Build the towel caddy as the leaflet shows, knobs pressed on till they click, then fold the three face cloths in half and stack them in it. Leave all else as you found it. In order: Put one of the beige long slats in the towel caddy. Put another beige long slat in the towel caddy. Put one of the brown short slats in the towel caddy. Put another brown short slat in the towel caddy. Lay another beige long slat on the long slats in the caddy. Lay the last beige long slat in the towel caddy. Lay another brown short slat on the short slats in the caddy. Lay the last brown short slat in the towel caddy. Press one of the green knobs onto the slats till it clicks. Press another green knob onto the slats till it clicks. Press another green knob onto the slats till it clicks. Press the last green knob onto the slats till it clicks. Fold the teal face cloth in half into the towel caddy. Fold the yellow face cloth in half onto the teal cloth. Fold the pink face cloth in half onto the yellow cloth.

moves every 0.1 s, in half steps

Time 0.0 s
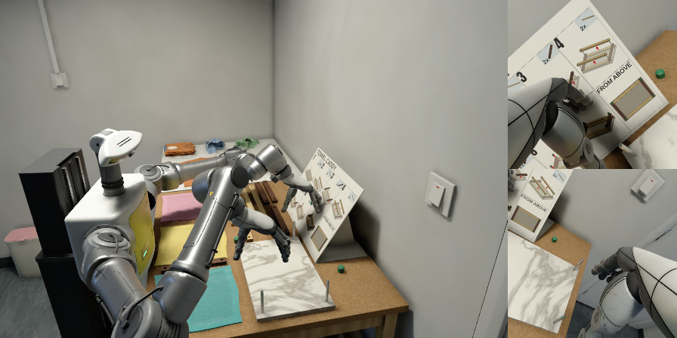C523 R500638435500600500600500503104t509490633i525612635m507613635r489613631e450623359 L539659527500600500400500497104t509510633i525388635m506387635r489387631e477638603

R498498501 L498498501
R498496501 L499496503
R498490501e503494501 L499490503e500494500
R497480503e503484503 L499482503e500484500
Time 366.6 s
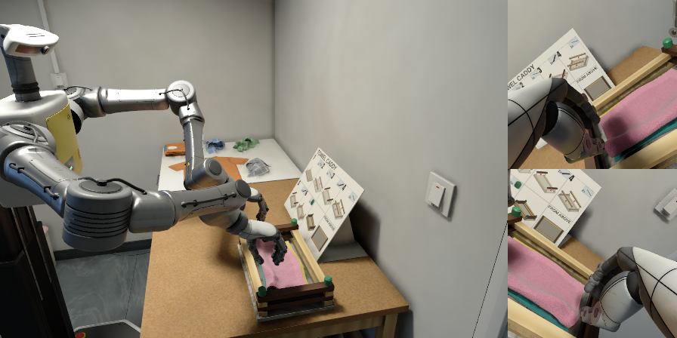C523 R505653450513599502597486518022t515532634i525570635m506570635r489570632e430571377 L496653500514599503403514482023t515469634i524430635m507430635r488430631e433562566

R499506503t501505500i500497500m500495500r500495500 L499506503t501496500i500504500m500504500r500505500e502504495
R503514503r500495500 L503514503e504512492
R506520504i500496500m500495500r500494500 L507520502t501496500i500504500m500504500r500505500e502520489
R508522506t501503500i500496500m500495500r500495500 L509522501t500497500i500504500m500504500r500505500
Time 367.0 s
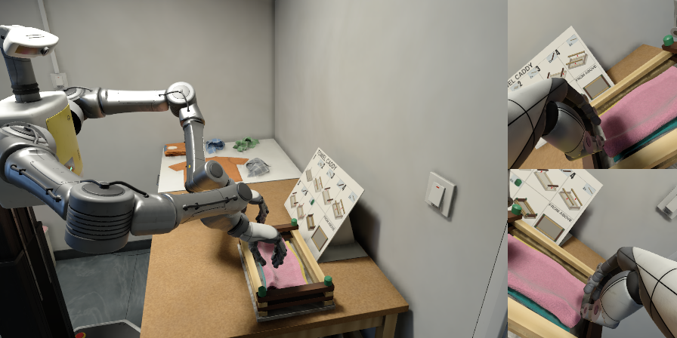C523 R506656451513599503597487518014t516536634i525567635m506565635r489565632e430573378 L497656500514599503403514482015t516465634i524434635m506434635r489435631e433564565

R509522507t500503500 L509522501t500497500i500504500m500504500
R506522506t500503500i500496500 L507520502t500497500i500504500m500504500
R506520504t500501500i500498500 L505522502t500497500
R504520505t500504498i499498499m500498499 L505522502m500500501
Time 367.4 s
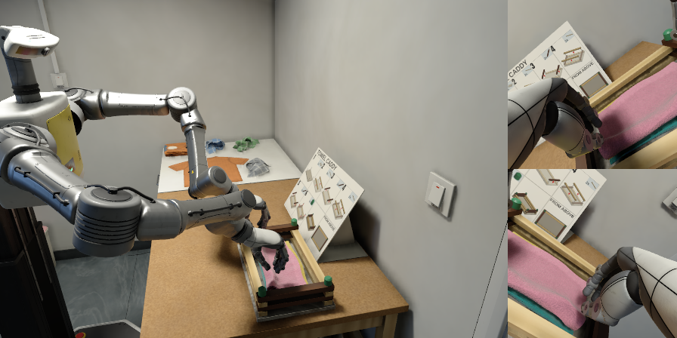C523 R508661452513599502597487518007t517539634i525563635m506561635r489561632e432577380 L499661500514599503403514482007t517461634i525438635m506438635r489438631e433568563

R501520504t500500501i500500501m500499500 L503520501t501492497i500505498m500502499
R501518502t500501500i499500500e505510509 L501516502t500499500i500501500m500501500
R499514503t500508498i499496499m500498499e505508509 L498516501t500496499i500502499m500502499
R499514503t500501500i500498500m500501500e505508509 L499514503t500491497i499505498m500503499
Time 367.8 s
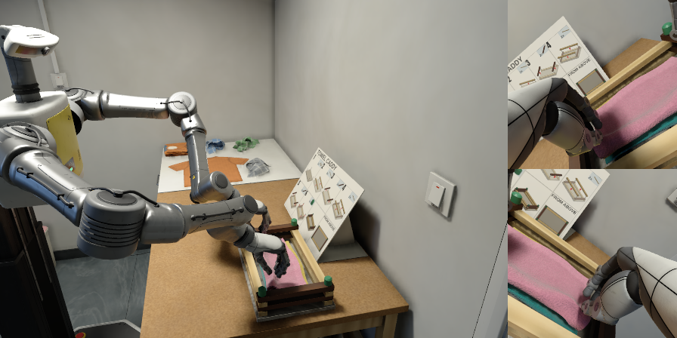C523 R509665452513599503597486518002t517542634i524561635m506560635r489561632e433579381 L500665500514599503403514482002t517458633i525441635m506440635r489438631e433572562

R496516501t500498501 L497514503t499503501i500499501m500500501
R496514501 L496514501t499501500i500499500m500499500
R496512501 L496514499t499502501i500499501
R496510501 L496512501t499502501i500498500m500499500
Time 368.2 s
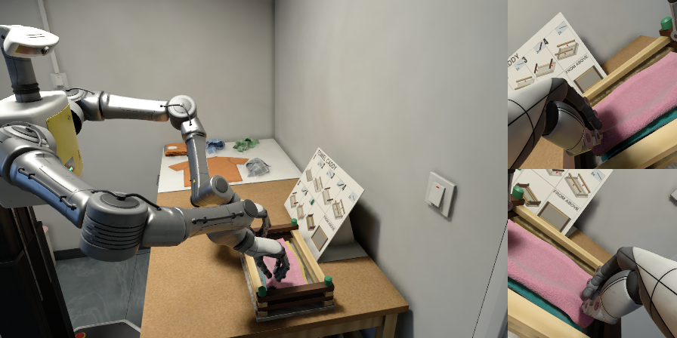C523 R509669452513599502597486518004t517540634i525561636m506561635r489561632e433581382 L500669500514599503403514482000t517457633i524441634m506440634r489438631e432575562

R496510501 L496510501i500498501e499508492
R496508501 L496508501
R496508501 L496508501
R496508501 L496508501
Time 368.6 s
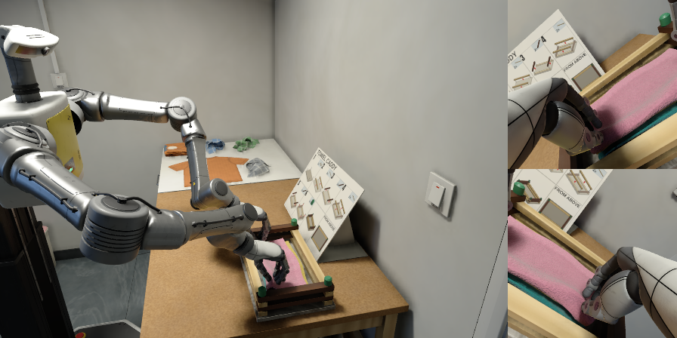C523 R508671452513599503597487518004t517540634i525561636m506561635r489561632e433582382 L499671500514599503403514482004t517459634i524439635m507439635r489438631e432576561

R494508502 L496508501
R496508501 L496508501
R496508501 L496510501
R496508501 L496508501
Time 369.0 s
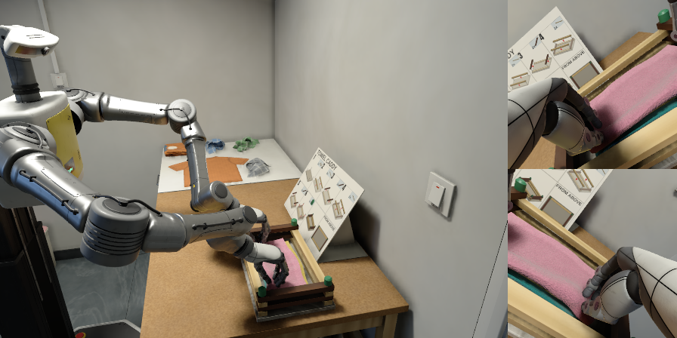C523 R508673452513599503597486518004t517540634i525561636m506561635r489561632e433584383 L499673500514599503403514482004t517459634i524439635m507439635r489438631e432578561

L496504501
L496500501
hold
hold
R496488501 L496488501
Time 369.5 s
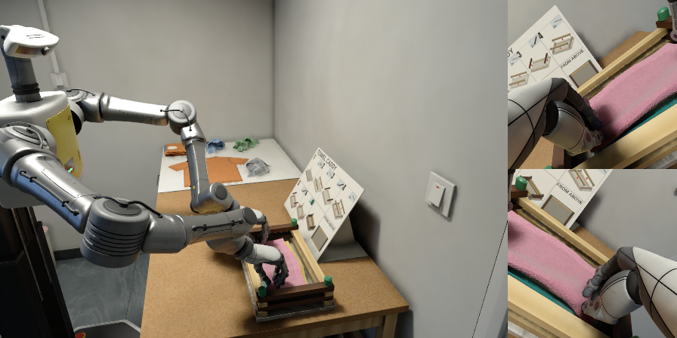C523 R508674452513599503597486518004t517540634i525561636m506561635r489561632e433584383 L499674500514599503403514482004t517459634i524439635m507439635r489438631e432579561

R496478501 L496478501
R496470501 L496468501
R496466501 L496464501e503474501
R496462501 L498462501e503468497
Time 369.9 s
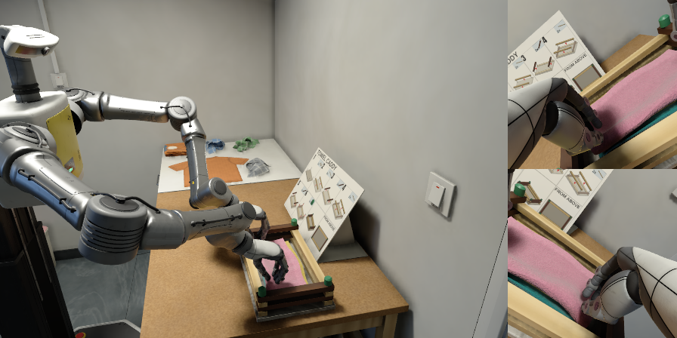C523 R508669452513599503597486518004t517540634i525561636m506561635r489561632e432581382 L499669500514599503403514482004t517459634i524439635m507439635r489438631e432575562

R496460499 L498462501e502470499
R496464499 L496464501499500503500
R496466501 L496466501
R496476501 L496478501
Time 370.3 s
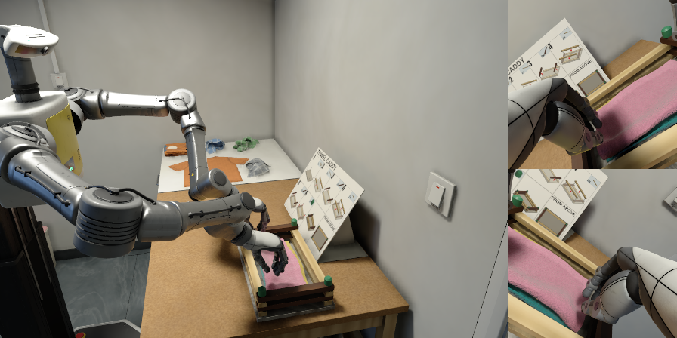C523 R507662452513599503597486518004t517540634i525561636m506561635r489561632e432577380 L498662499513599502403513482004t517459634i524439635m507439635r489438631e433569563

R496490501
R498498501499498498500
L498498501
hold
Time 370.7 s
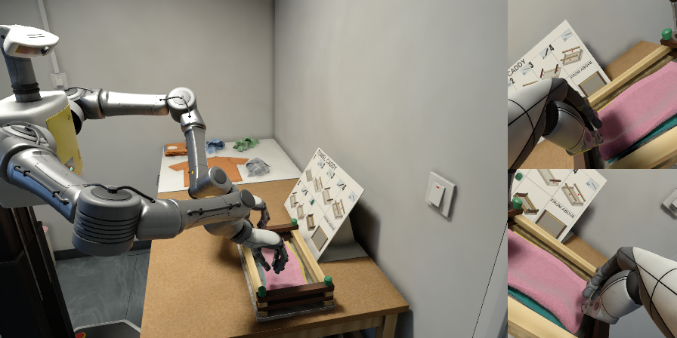C523 R508661451514599502597486519004t517540634i525561636m506561635r489561632e431576380 L499661499513599502403513482004t517459634i524439635m507439635r489438631e433568563

Rt500498500i500502500m500501500r500502500 L496494501t500503500i500498500m500498500r500498500
R494490502501500502500t499495500i500505500m500505500r500505500 L493486505t499506500i500495500m500494500r500495500
R492482501t499492500i500508500m500508500r500508500 L491474505t499509500i500491500m500491500r500491500
R492474501t498490500i500510500m500510500r500510500 L486460509499498503500t498510500i500489500m500490500r500490500
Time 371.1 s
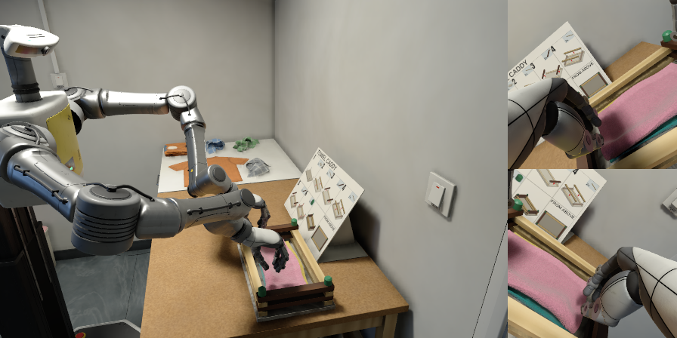C523 R507659451513599503597486519013t516536635i525565635m506565635r489566632e431575379 L498659500513599502402513482014t516465634i524434635m507434635r489434631e433566564

R491468499499502503500t498489500i500511500m500511501r500511500e500496500 L481448513499498504500t498511500i500489500m500489500r500489500e499458515
R489462498499502504500t498489499i500512500m500511500r500511500e499476496 L476444521499500504500t498511500i500489500m500489500r500489500e495448523
R482458498499500504500t498489499i500511500m500511500r500511500 L469446528499500504500t498511500i500489500m500489500r500489500
R478456497499500504500t498489500i500511500m500511500r500511500 L462454537499500504500t498511500i500489500m500489500r500489500
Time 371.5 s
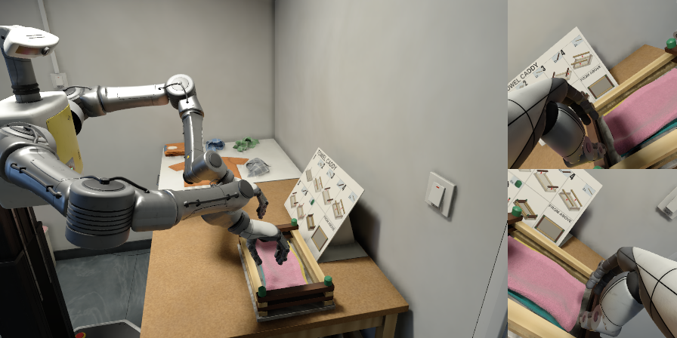C523 R505653451511599503598489518041t514523634i525579635m506579635r489580632e430570377 L493648503510599502402511481042t514478634i524420635m507420635r488419631e432556570

R473458495499500504500t498489500i500511500m500511500r500511500 L458464544500500506500t498511500i500489500m500489500r500489500
R468462492499500504500t498489500i500511500m500511500r500511500 L456476549t498511499i500489500m500489500r500489500
R465466491499500504500t498489500i500511500m500511500r500511500 L454484550499500504500t498511499i500489500m500489500r500489500e485476548
R460472489499500504500t498489500i500511500m500511500r500511500 L455488552t498511500i500489500m500489500r500489500e483478548
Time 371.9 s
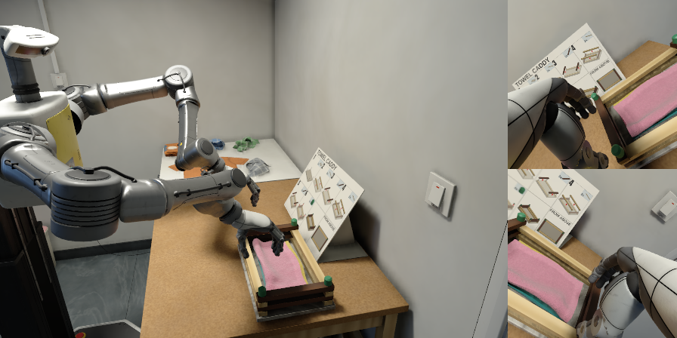C523 R500646449509600502598491518065t512511634i525592636m506592635r489592632e427564374 L486643511508600501402508481066t512490634i524408635m507408635r488407631e429550581

R456478490499500504500t498489500i500511500m500511500r500511500 L455488554501500504500t498511500i500489500m500489500r500489500e481478549
R454482489499500504500t498489500i500511500m500511500r500511500 L453490555501500504500t498511500i500489500m500489500r500489500
R454486489499500504500t498489499m500511500r500511500 L453490555499500504500t498511499m500489500r500490500
R454488489499500504500t499492499i500507500m500509500r500508499 L453490553t499508499i500493499m500492500r500492500
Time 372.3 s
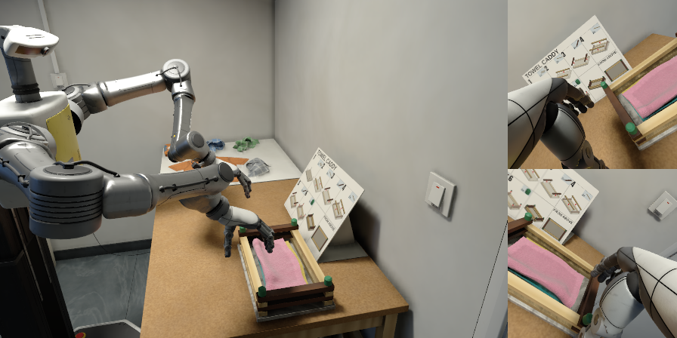C523 R490641446506600502598494518097t509494634i525608636m507608636r489609632e422561369 L476641523506600501402506482098t509506634i525392635m507392635r488391632e424546592

R454488489498500505500i500505499 L455490552499500504500e475486549
R452488489 L455490552e474482545
R454486489499500503500r500501500 L455490554
R452488489499500504500 L453490555499500504500
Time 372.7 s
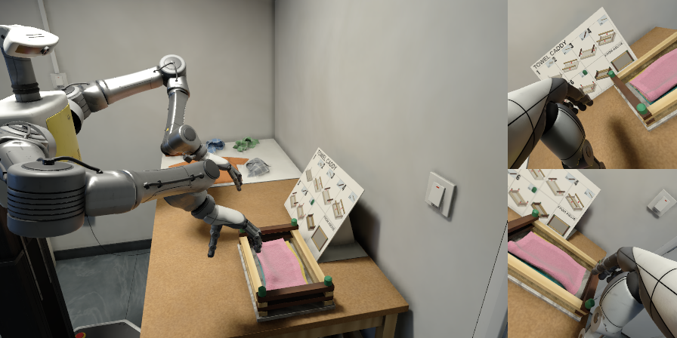C523 R481639444504600501598496518104t509490633i525612635m507613636r489613631e417557366 L467639534504600501402504482104t509510633i525388635m507387635r488387632e418543603

R454486489 L453490555
R458488489499500503500 L455490554e463488547
R461490492499500503500 L457490551501500504500
R468490492 L461490546
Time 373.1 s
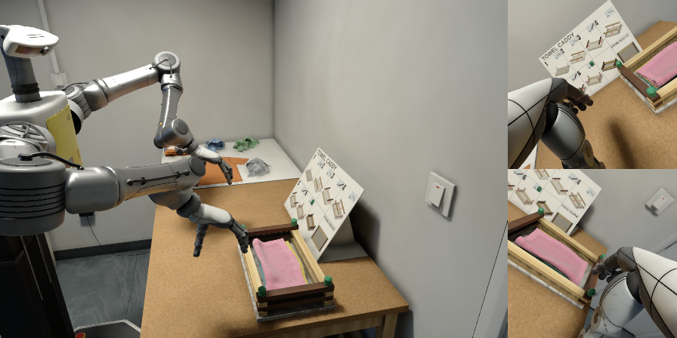C523 R472637441502600501598498518104t509490633i525612635m507613636r489614631e412555362 L458637545502600501402502482104t509510633i525388635m507387635r488387632e410540614

R473492495499500503500 L465494538499500503500
R480494497 L472496529
R485494499501500502500 L480496522
R491496499 L489496512501500502500
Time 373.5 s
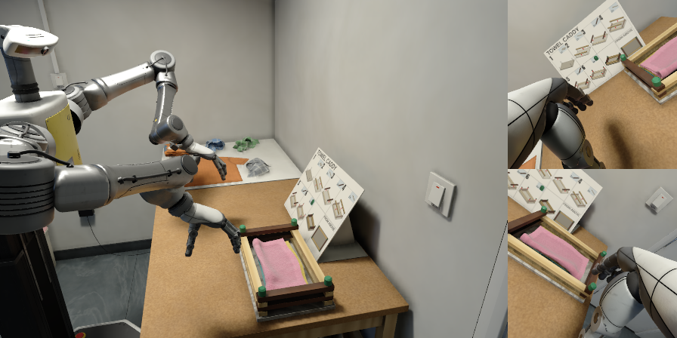C523 R468636440500600500598499518104t509490633i525612635m507613636r489613631e409553361 L452636551501600500402501482104t509510633i525388635m507387635r488387632e404540620

hold
hold
L498500501
hold
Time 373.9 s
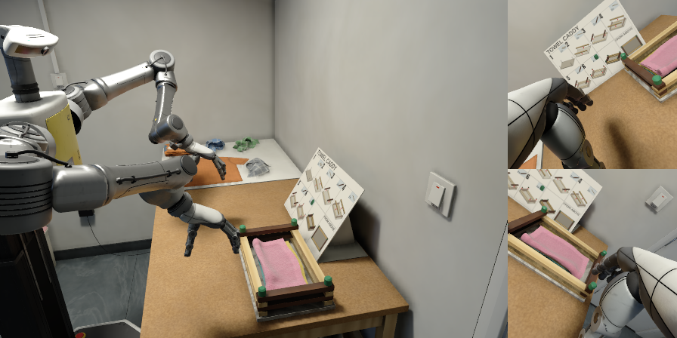C523 R467636440500600501598500518104t509490633i525612635m507613636r489613631e409553361 L452636552500600500402501482104t509510633i525388635m507387635r488387632e404540621

hold
hold
hold
hold
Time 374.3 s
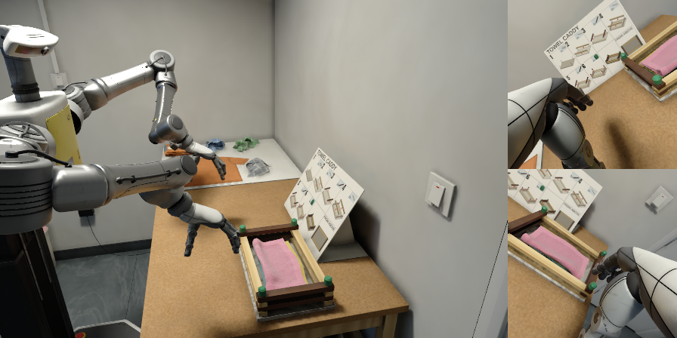C523 R467636440500600501598500518104t509490633i525612635m507613636r489613631e409553361 L452636552500600500402501482104t509510633i525388635m507387635r488387632e404540621

hold
hold
hold
hold
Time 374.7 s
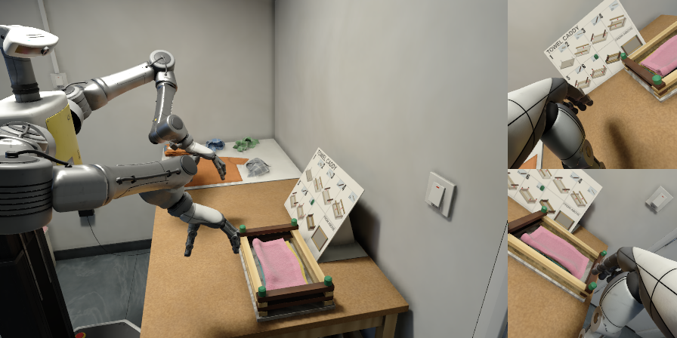C523 R467636440500600501598500518104t509490633i525612635m507613636r489613631e409553361 L452636552500600500402501482104t509510633i525388635m507387635r488387632e404540621

done
